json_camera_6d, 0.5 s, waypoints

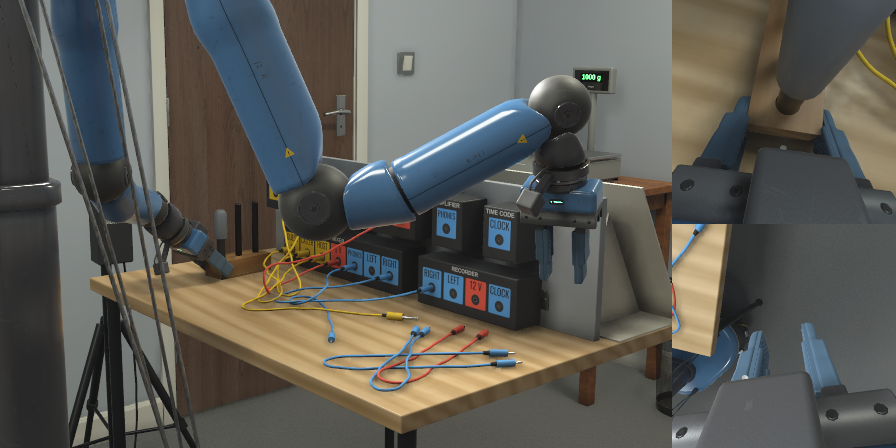R 298 60 1226, 12 91 41, 89 8 -44, 34. L -262 93 2049, 53 56 64, 70 14 -70, 60. Base. Camera 500, 0 -98 -19
{"right": {"position": [0.298, 0.060, 1.226], "rotation": [0.433, -0.414, 0.801, 0.894, 0.082, -0.441], "gripper": 0.034}, "left": {"position": [-0.262, 0.093, 2.049], "rotation": [0.478, -0.819, 0.317, 0.700, 0.137, -0.701], "gripper": 0.060}, "base": [0.000, 0.000, 0.000]}

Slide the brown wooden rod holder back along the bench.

{"right": {"position": [0.298, 0.060, 1.226], "rotation": [0.434, -0.414, 0.800, 0.893, 0.082, -0.442], "gripper": 0.034}, "left": {"position": [-0.252, 0.098, 2.038], "rotation": [0.484, -0.817, 0.314, 0.696, 0.142, -0.704], "gripper": 0.055}, "base": [0.000, 0.000, 0.000]}
